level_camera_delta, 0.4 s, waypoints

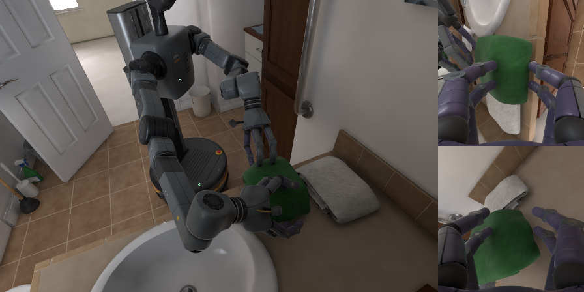R 147 571 363, 80 49 36, -1 60 -80, 79, tips 22 -49 176, 22 49 176, -22 57 176, -22 -50 176. L 93 581 545, 8 71 -69, -23 69 68, 60, tips 22 43 176, 22 -36 175, -22 -40 175, -22 47 176. Camera 675, -6 68 74, 100 9 0

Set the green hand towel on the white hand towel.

R500440502501500500501t500500500i500500500m500482499r500500500 L500439499499500500484t500495499i500502500m500505499r500491499
